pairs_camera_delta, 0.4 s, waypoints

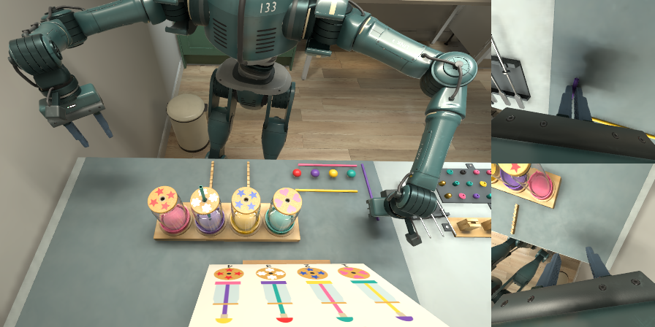R -373 -67 616, 8 65 75, -85 43 -29, 48. L 398 144 745, 10 29 95, -99 5 9, 6. Base. Camera 726, 2 -53 -84

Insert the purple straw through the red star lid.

R: position x=+0 y=+0 z=+0 | L: position x=-23 y=-47 z=-76 rotation rx=-3.5 ry=-0.5 rz=+0.9 grip=-6 | base forward=+0 left=+0 turn_left=+0.0
